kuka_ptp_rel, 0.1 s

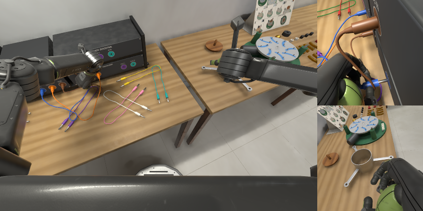R joints 80 53 -86 125 -147 100 -12, 523 -243 269, 71 23 -67, 17 -97 -17, 14, tips 17 27 106, 17 68 108, 6 44 74, -10 40 66, -22 39 59. L joints 80 30 -114 53 -111 77 -15, 604 394 55, 41 7 -91, 51 -84 17, 0, tips 16 -36 106, 19 -57 108, 7 -45 62, -10 -44 55, -22 -42 50. Torso joints 446. Base. Head 0 58. Camera 92 0 640, 52 0 -85, 0 -100 0

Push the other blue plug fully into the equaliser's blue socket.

R: PTP_REL {A1 -0.01, A2 -0.02, A3 -0.01, A4 -0.08, A5 0.00, A6 -0.05, A7 -0.03}
R: GRIP(14.3)
L: PTP_REL {A1 -0.41, A2 -0.94, A3 -0.01, A4 -1.96, A5 -0.27, A6 -0.54, A7 -0.10}
L: SET_thumb({thumb_x 0.7, thumb_y -1.9, thumb_z -1.6})
L: SET_index({index_x 0.4, index_y 1.5, index_z -1.2})
